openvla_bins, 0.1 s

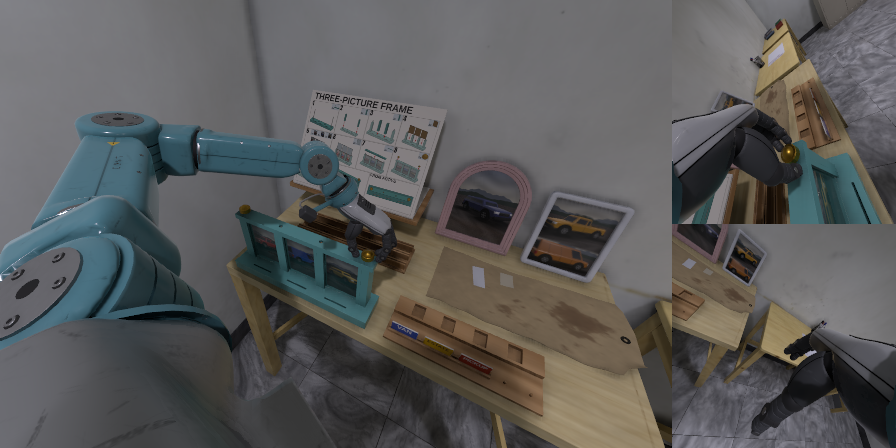R 468 333 101, 0 77 63, 77 -40 49, 96, tips 15 -12 123, 21 106 124, 4 106 125. L 67 63 574, -1 77 64, -99 -11 12, 32, tips 15 -23 124, 22 -71 126, 4 -69 125. Base. Head 51 39. Camera 605, 0 -77 -63

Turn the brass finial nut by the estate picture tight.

128 128 128 128 128 128 255 128 128 128 128 128 128 128 128 128 128 128 128 127 105 110 85 128 128 128 128 128 128 128 128 128 128 128 128 128 128
